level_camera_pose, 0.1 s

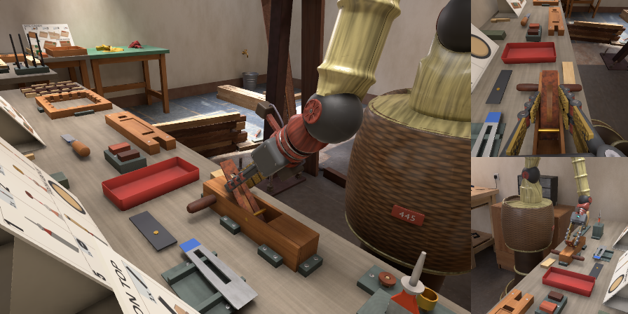R 17 332 578, -45 71 54, 74 -4 67, 40. Camera 1209, 1 43 90, 100 -2 0
R504583394455571554574496567040

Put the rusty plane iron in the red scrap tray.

R504582395455571554574496567030
